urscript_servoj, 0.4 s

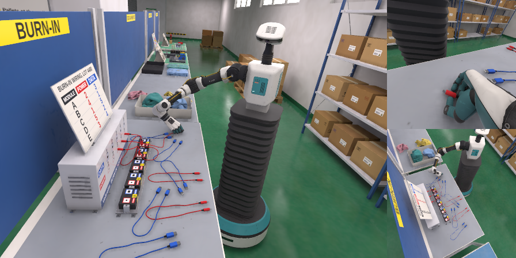R joints -11 64 78 106 -97 -78, 193 -480 846, -47 14 -87, 28 96 0, 7, tips 18 31 106, 18 63 107, 7 43 74, -10 41 66, -21 39 60. Torso joints 402. Base. Camera 1522 225 1619, -82 -37 -44, -44 89 8
servoj([-0.1888, 1.1179, 1.3589, 1.8557, -1.7005, -1.3656])
rq_move(236)
set_thumb([0.018, 0.031, 0.106])
set_index([0.018, 0.063, 0.107])
set_middle([0.007, 0.043, 0.074])
set_ring([-0.010, 0.041, 0.066])
set_little([-0.021, 0.039, 0.060])
set_torso([0.402])
set_base([0.000, 0.000, 0.0000])

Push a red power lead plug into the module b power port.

servoj([-0.1752, 1.0992, 1.3407, 1.8352, -1.7115, -1.3761])
rq_move(253)
set_thumb([0.017, 0.034, 0.107])
set_index([0.019, 0.056, 0.108])
set_middle([0.007, 0.043, 0.073])
set_ring([-0.010, 0.041, 0.065])
set_base([0.000, 0.000, 0.0002])
